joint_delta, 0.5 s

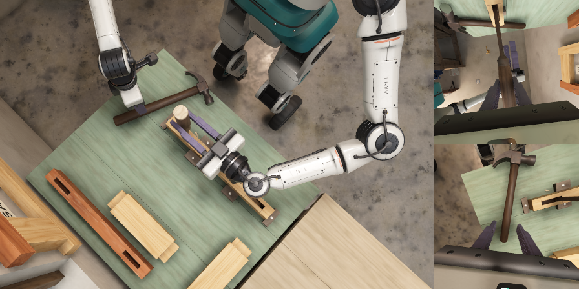R joints 79 21 -94 78 -99 81 -98, 515 -95 107, 0 0 -100, 41 91 0, 58. L joints 47 48 -63 82 -28 59 81, 485 72 237, 1 -99 -12, 100 1 0, 34. Torso joints 392. Base. Camera 612 318 1144, -15 -14 -98, -69 72 0

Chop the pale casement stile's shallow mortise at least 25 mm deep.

R485494493487490484496489 L500501498500496499499490 B500500500
